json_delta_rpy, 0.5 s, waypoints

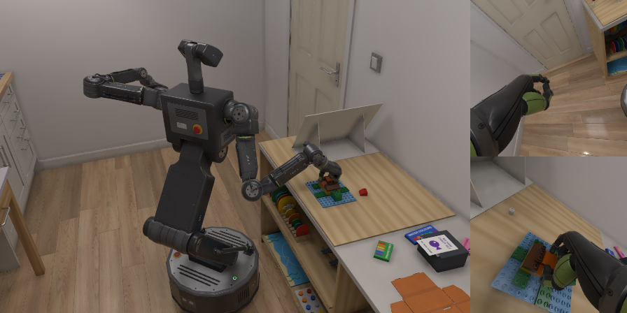R 184 -561 60, 10 7 -99, 70 -71 2, 16, tips 17 26 105, 17 68 107, 6 45 63, -10 43 56, -22 42 51. L 275 424 231, 2 0 -100, -92 39 -2, 0, tips 33 -78 94, 29 -110 121, 5 -41 64, -9 -38 59, -22 -37 54. Base. Camera -1289 -952 1118, 73 44 -52, 49 -87 -5

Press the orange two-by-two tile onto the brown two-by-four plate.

{"right": {"position": {"x": 0.1, "y": -0.4, "z": 0.6}, "rotation": {"roll": 0.4, "pitch": 0.3, "yaw": 0.0}, "grip": 0.15, "thumb": {"thumb_x": 0.0, "thumb_y": -0.9, "thumb_z": 0.0}, "index": {"index_x": 0.0, "index_y": 0.5, "index_z": -0.1}, "middle": {"middle_x": 0.0, "middle_y": 0.1, "middle_z": 0.0}, "ring": {"ring_x": -0.3, "ring_y": -0.5, "ring_z": -0.4}, "little": {"little_x": 0.4, "little_y": 0.0, "little_z": 0.0}}, "left": {"position": {"x": 0.7, "y": -1.7, "z": 0.6}, "rotation": {"roll": 0.0, "pitch": 0.1, "yaw": 0.0}, "thumb": {"thumb_x": 0.3, "thumb_y": -0.4, "thumb_z": 0.5}, "index": {"index_x": -0.1, "index_y": 0.6, "index_z": -0.1}, "middle": {"middle_x": 0.0, "middle_y": 0.0, "middle_z": -0.1}, "ring": {"ring_x": 0.0, "ring_y": -0.1, "ring_z": -0.1}, "little": {"little_x": -0.3, "little_y": -0.8, "little_z": 0.7}}}
